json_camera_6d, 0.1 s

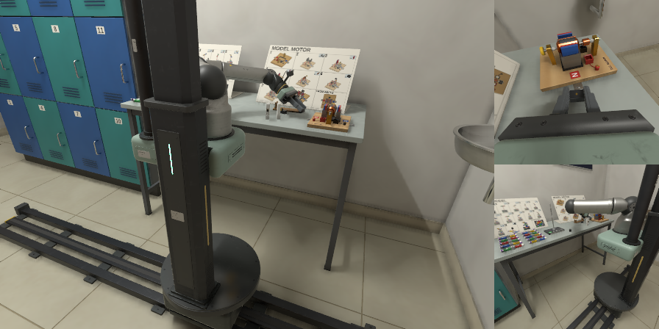R 260 -269 1301, 68 71 -17, -56 36 -75, 27. Base. Camera 1141, 2 -90 -44
{"arm": {"position": [0.260, -0.269, 1.301], "rotation": [0.473, -0.604, -0.641, -0.558, 0.358, -0.749], "gripper": 0.027}, "base": [0.000, 0.000, 0.000]}

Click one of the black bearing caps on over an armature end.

{"arm": {"position": [0.260, -0.271, 1.300], "rotation": [0.472, -0.605, -0.641, -0.558, 0.358, -0.749], "gripper": 0.000}, "base": [0.000, 0.000, 0.000]}
